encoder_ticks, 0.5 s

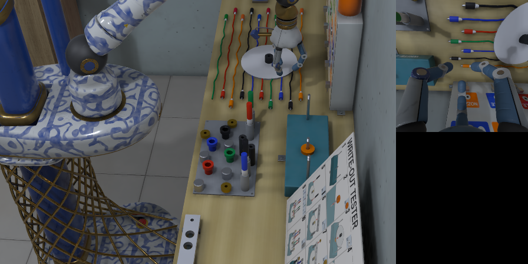R joints -20 48 1 73 -1 59 -38, 592 198 133, -1 -1 -100, 51 86 -1, 41, tips 0 -29 147, 25 14 147, -25 14 147. Torso joints 573. Base. Camera 544 -1331 1302, -11 72 -68, 99 8 -7
1818,2600,2055,2881,2039,2720,1612,41,0,-29,147,25,14,147,-25,14,147,573,0,0,2048

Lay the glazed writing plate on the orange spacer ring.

1684,2689,2060,2771,2032,2738,1752,42,0,-28,147,25,14,147,-25,14,147,573,0,0,2048
